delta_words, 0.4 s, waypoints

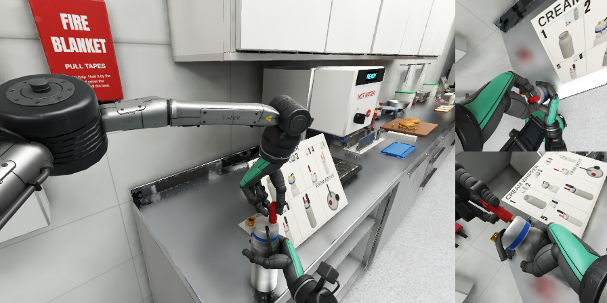R 58 421 408, -89 4 45, 45 -3 89, 35, tips 16 15 124, 21 68 124, 4 61 124, -12 66 121, -27 82 109. L 98 305 393, 30 92 -25, 69 -38 -61, 13, tips 16 -33 124, 23 -60 125, 6 -62 125, -10 -41 58, -21 -40 52. Base. Camera 536, 0 39 92, 100 1 0

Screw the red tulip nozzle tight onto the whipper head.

R right 0 tipaway 0 close 14t499512499i499492500m500500500r499500500l501498500 L right 2 down 1 tipaway 1 cw 50 close 13t498488496i500504498m500507498r499499498l500499499 B500500500
